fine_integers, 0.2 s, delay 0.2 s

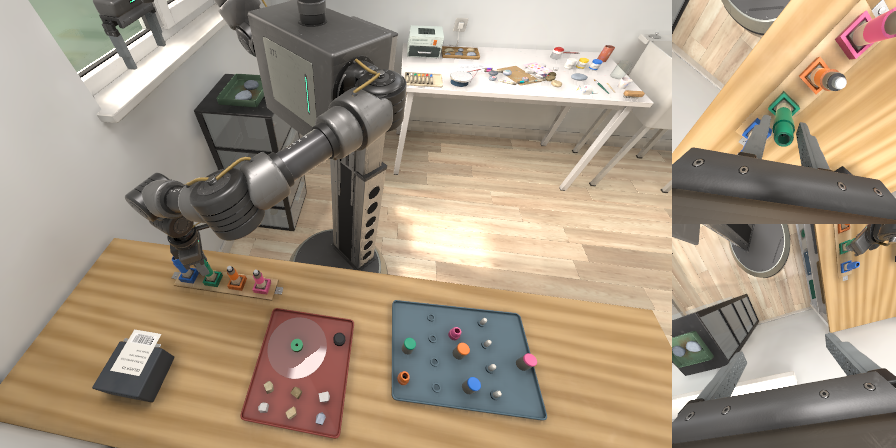R 390 -229 1351, 1 -9 -100, 79 61 -5, 110. L 543 70 900, 0 0 -100, 29 96 0, 37. Base. Camera 522 675 1646, -39 -50 -78, -78 63 -2
39022,-22862,135133,13705,27748,-1197,11000,54328,7012,89996,-4608,-31075,-29,3711,0,0,0

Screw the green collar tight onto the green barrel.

39022,-22855,135130,13701,27750,-1196,11000,54400,7027,89975,-4539,-31080,-28,11,8,2,4
